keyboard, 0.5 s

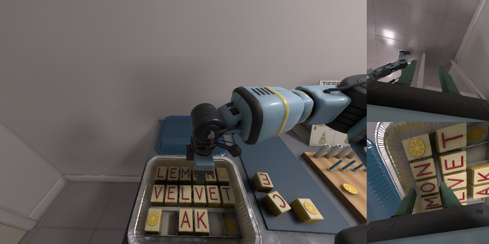R 53 385 223, 0 100 0, -2 0 -100, 55. L -415 296 59, 0 100 1, 1 -1 100, 50. Base. Head -10 38. Camera 455, 0 62 78, 100 0 0

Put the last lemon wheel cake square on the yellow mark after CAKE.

R> d105 r31 s14 q6 z6
